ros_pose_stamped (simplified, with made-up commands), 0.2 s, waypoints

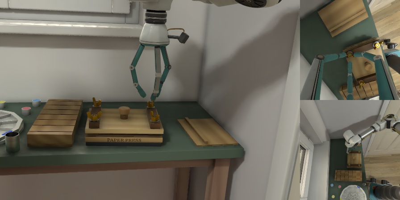R 481 -365 103, 0 0 -100, -72 69 0, 29, tips 0 -21 199, 18 10 199, -18 11 199. Base. Camera -451 -380 380, 95 2 -30, 4 -100 5
pose: {position: {x: 0.4813, y: -0.3652, z: 0.1027}, orientation: {x: -0.393, y: 0.919, z: 0.001, w: 0.001}}
gripper: {position: 0.0293}
thumb: {thumb_x: 0.0000, thumb_y: -0.0214, thumb_z: 0.1993}
index: {index_x: 0.0179, index_y: 0.0103, index_z: 0.1993}
middle: {middle_x: -0.0183, middle_y: 0.0108, middle_z: 0.1993}
base: {forward: 0.0000, left: 0.0000, turn_left: 0.000}

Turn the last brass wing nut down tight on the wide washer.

pose: {position: {x: 0.4808, y: -0.3637, z: 0.1019}, orientation: {x: -0.393, y: 0.919, z: 0.001, w: 0.001}}
gripper: {position: 0.0296}
thumb: {thumb_x: 0.0000, thumb_y: -0.0218, thumb_z: 0.1992}
index: {index_x: 0.0181, index_y: 0.0106, index_z: 0.1994}
middle: {middle_x: -0.0184, middle_y: 0.0103, middle_z: 0.1996}
base: {forward: -0.0001, left: 0.0000, turn_left: 0.000}
